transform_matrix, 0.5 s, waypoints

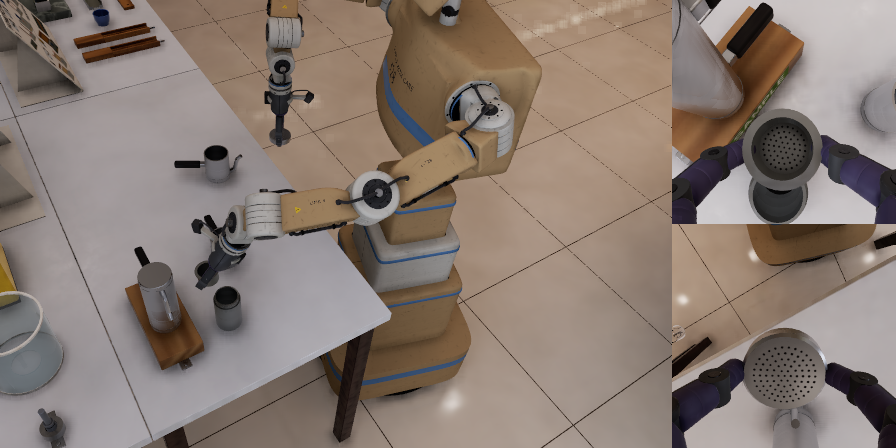R 363 -160 906, 0 0 -100, 25 97 0, 53, tips 0 -35 146, 0 35 146. L 610 281 915, 36 -27 -89, -58 -82 2, 39, tips 0 27 145, 0 -28 146. Base. Camera 622 1097 1965, -23 -63 -74, -96 26 7
right matrix: -0.967 0.254 -0.001 0.363 0.254 0.967 -0.004 -0.160 0.000 -0.004 -1.000 0.906; gripper: 0.053; thumb: 0.000 -0.035 0.146; index: 0.000 0.035 0.146
left matrix: 0.735 -0.576 0.358 0.610 -0.508 -0.817 -0.272 0.281 0.449 0.018 -0.893 0.915; gripper: 0.039; thumb: 0.000 0.027 0.145; index: 0.000 -0.028 0.146
base: 0.000 0.000 0.000

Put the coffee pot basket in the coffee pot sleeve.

right matrix: -0.967 0.254 -0.001 0.363 0.254 0.967 -0.003 -0.161 0.000 -0.003 -1.000 0.906; gripper: 0.038; thumb: 0.000 -0.016 0.142; index: 0.000 0.007 0.139
left matrix: 0.733 -0.574 0.365 0.617 -0.511 -0.819 -0.261 0.286 0.449 0.004 -0.894 0.908; gripper: 0.023; thumb: 0.000 0.015 0.142; index: 0.000 -0.009 0.140
